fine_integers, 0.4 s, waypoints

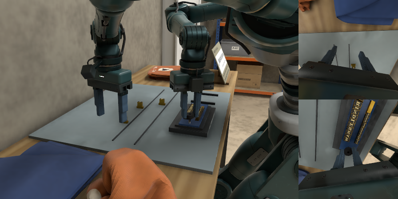R 232 120 69, 0 -1 -100, -85 -52 0, 24. L 413 246 90, 0 0 -100, 97 -25 0, 68. Base. Camera 98 796 355, 33 -88 -34, -94 -35 -1
23238,11985,6857,27382,-15351,98,2358,41350,24607,9050,24846,19206,-12,6847,0,0,0

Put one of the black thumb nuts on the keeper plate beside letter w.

23242,11932,6657,27403,-15344,29,2010,41354,24627,9035,24845,19204,-19,6846,-3,8,1
